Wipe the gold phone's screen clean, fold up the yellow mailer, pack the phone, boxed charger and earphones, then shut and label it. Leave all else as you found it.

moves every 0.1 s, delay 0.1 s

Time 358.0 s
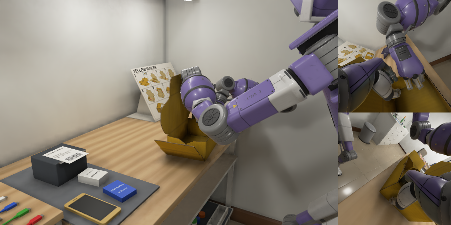C516 R548602520477597508468500405003t517537624i521556625m509555622r488555621e634572545 L534587519500600501473501404022t515472624i521437624m505435624r488434622e539562428

L499514498i501496501m499498502
Ri500483492m498487492 L500510500m499497503
L500509499m499496503
Li500497501m499496503
Rt501533483i497486494m496486492r500498499
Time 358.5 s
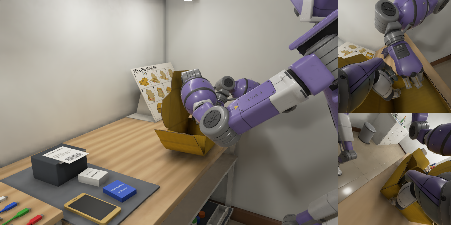C516 R548602520477597508468500405003t517536624i523555624m509554621r488553620e634572545 L534588519500600502473502404021t515473624i521435625m504437624r488434622e540563427

L499509499m499495503
L498505498
Rm498488493 L498501498
L498498499
Ri497485493m500489494 L499495500i500501500m500497501
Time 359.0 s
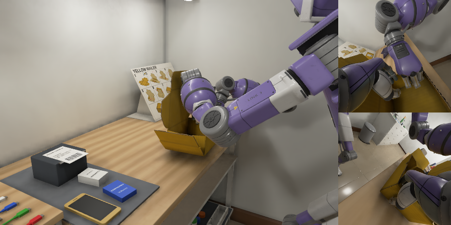C516 R548602520477597508468500405003t517537624i523556624m505554621r488553620e634572545 L534588518500600502473502404024t515473624i521433626m504434626r488434622e540563427

Rm502492496 L500493501m500497500
L501492502499501500500m500500499
Rt501531485i499482492m499489494 L501492503500502500500m500502498
L501494504500503500500t500499501
L501496503m501502499
